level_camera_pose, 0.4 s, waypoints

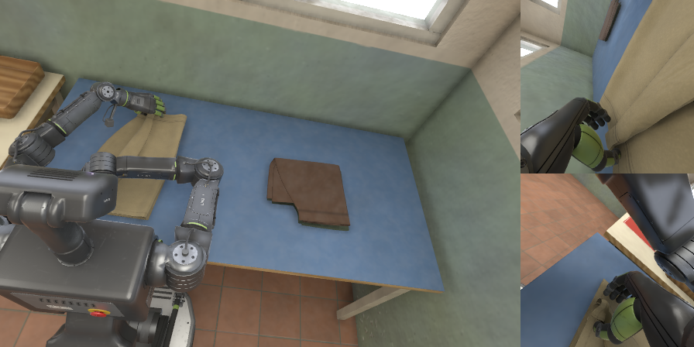R -405 957 495, 1 100 0, -100 1 3, 49, tips 15 15 124, 21 78 125, 4 79 126, -12 79 122, -28 81 109. L -262 956 913, 17 85 49, -98 16 6, 49, tips 15 -15 124, 21 -79 125, 4 -79 125, -12 -78 122, -28 -81 109. Base. Camera 983, 15 81 57, 98 -18 0
R399739374501600500400501503049t500500500i500500500m500500500r500500500l500500500 L434739478517585549402516506049t500500500i500500500m500500500r500500500l500500500 B500500500

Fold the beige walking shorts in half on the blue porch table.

R394739374501600500400501503048i500501500m500501500 L429739479509586550400507506048i500501500m500501500
